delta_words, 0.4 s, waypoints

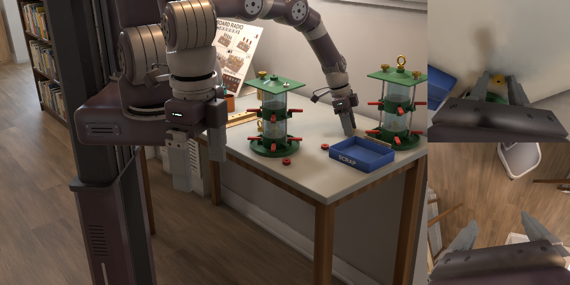R -41 355 678, 0 100 0, 50 0 87, 94. L 417 670 1501, 26 96 -11, 40 0 92, 42. Base. Camera 686, -2 42 91, 100 6 0

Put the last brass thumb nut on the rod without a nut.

R left 1 tipaway 0 L left 1 down 1 ccw 1 close 29 B500499500
